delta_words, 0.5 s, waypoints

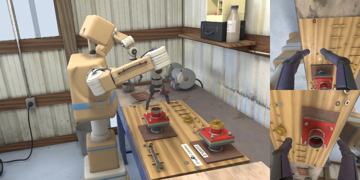R 100 532 1298, 2 98 18, -95 8 -31, 123, tips 0 -71 147, 0 69 148. L -33 499 1662, 0 100 0, 98 0 21, 27, tips 0 22 146, 0 -21 147. Base. Camera 740, -2 32 95, 100 7 0

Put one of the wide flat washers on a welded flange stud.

R right 6 down 6 near 13 close 11t500511499i500492499 L right 0 close 1t500500499i500499500 B500500500
